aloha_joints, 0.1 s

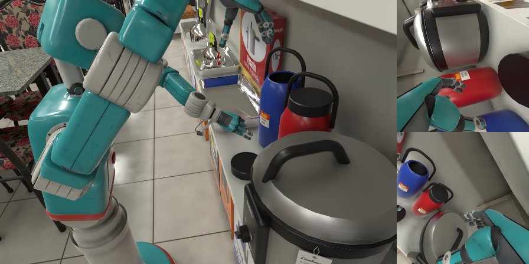R joints 153 13 -91 51 99 -99 39, 411 -58 459, 0 0 -100, 100 0 0, 63, tips 10 -8 81, 14 69 82, 3 70 83, -8 70 80, -19 69 68. L joints 96 55 -103 115 11 -34 29, 459 108 132, 71 16 -69, -40 89 -20, 49, tips 10 -1 82, 16 -60 83, 4 -61 83, -7 -27 44, -14 -25 39. Torso joints 123. Camera 283 -505 599, 6 81 -58, 99 -13 -8
[1.682, 0.969, -1.801, 2.002, 0.188, -0.586, 0.511, 0.78, 0.010, -0.001, 0.082, 0.016, -0.060, 0.083, 0.004, -0.061, 0.083, -0.007, -0.027, 0.044, -0.014, -0.025, 0.039, 2.673, 0.222, -1.588, 0.895, 1.720, -1.731, 0.681, 1.00, 0.010, -0.008, 0.081, 0.014, 0.069, 0.082, 0.003, 0.070, 0.083, -0.008, 0.070, 0.080, -0.019, 0.069, 0.068, 0.123]

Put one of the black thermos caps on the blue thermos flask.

[1.509, 0.892, -1.750, 1.869, -0.052, -0.478, 0.520, 0.78, 0.010, -0.001, 0.082, 0.016, -0.060, 0.083, 0.004, -0.061, 0.083, -0.007, -0.027, 0.044, -0.014, -0.025, 0.039, 2.673, 0.222, -1.588, 0.895, 1.720, -1.731, 0.681, 1.00, 0.010, -0.008, 0.081, 0.014, 0.069, 0.082, 0.003, 0.070, 0.083, -0.008, 0.070, 0.080, -0.019, 0.069, 0.068, 0.123]
